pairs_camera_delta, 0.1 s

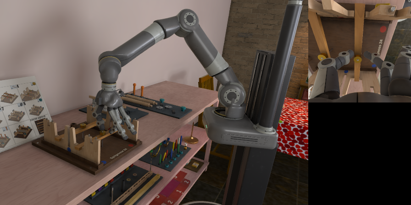R -203 110 1063, -9 95 30, 86 23 -46, 28, tips 0 -29 175, 30 119 162, 0 22 176, -30 119 162. Base. Camera 543, 9 -95 -30

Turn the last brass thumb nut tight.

position x=-28 y=+2 z=-10 rotation rx=+0.1 ry=+0.3 rz=-0.3 grip=+5 thumb thumb_x=+0 thumb_y=+0 thumb_z=+1 index index_x=+0 index_y=+5 index_z=-4 middle middle_x=+0 middle_y=+5 middle_z=+2 ring ring_x=+0 ring_y=+6 ring_z=-5 | base forward=+0 left=+0 turn_left=+0.0
